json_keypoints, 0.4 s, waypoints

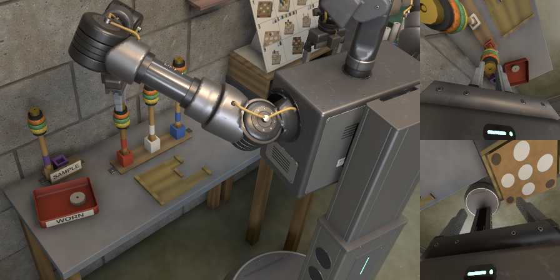R 358 -199 1046, 0 0 -100, 0 -100 0, 110. L 505 420 976, 0 0 -100, -81 59 0, 24. Base. Camera -554 767 1850, 62 -39 -68, -49 -87 6
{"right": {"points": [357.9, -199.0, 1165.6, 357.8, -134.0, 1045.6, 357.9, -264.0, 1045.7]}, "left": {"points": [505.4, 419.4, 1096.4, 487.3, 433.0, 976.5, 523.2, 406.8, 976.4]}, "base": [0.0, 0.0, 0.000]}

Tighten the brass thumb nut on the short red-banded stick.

{"right": {"points": [357.6, -199.0, 1165.0, 357.5, -134.0, 1045.0, 357.6, -264.0, 1045.0]}, "left": {"points": [505.7, 419.8, 1097.7, 480.6, 436.4, 977.8, 530.4, 404.1, 977.6]}, "base": [-0.2, 0.0, 0.001]}
